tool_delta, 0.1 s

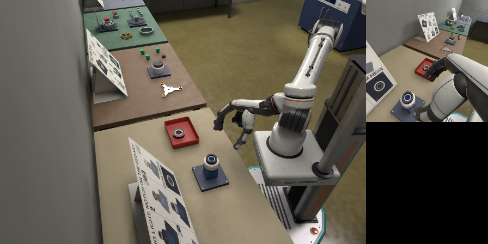R 157 691 687, -41 89 -22, -48 0 88, 90, tips 21 11 176, 33 122 178, 9 122 178, -14 57 94, -30 55 84. Base. Camera 904, -1 67 74, 100 2 0

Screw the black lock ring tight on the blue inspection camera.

done
